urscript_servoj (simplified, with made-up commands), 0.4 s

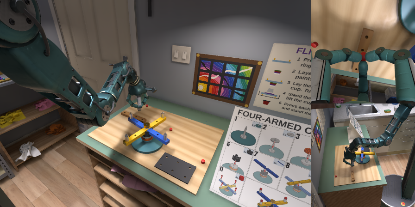R joints -41 26 84 -22 -76 -147, 484 298 86, 1 0 -100, -99 -12 -1, 9, tips 0 -12 136, 12 7 136, -12 7 136. Torso joints 737. Base. Camera 115 -361 547, 51 70 -50, 80 -59 -1
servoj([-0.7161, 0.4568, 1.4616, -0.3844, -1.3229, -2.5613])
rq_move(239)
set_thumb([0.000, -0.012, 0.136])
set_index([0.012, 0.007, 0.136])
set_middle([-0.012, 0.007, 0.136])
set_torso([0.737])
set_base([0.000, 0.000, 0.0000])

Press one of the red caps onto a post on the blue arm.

servoj([-0.7603, 0.3248, 1.8891, -0.5238, -1.7084, -2.4676])
rq_move(255)
set_thumb([0.000, -0.001, 0.127])
set_index([-0.005, -0.003, 0.122])
set_middle([0.005, -0.002, 0.122])
set_base([0.000, 0.000, -0.0004])
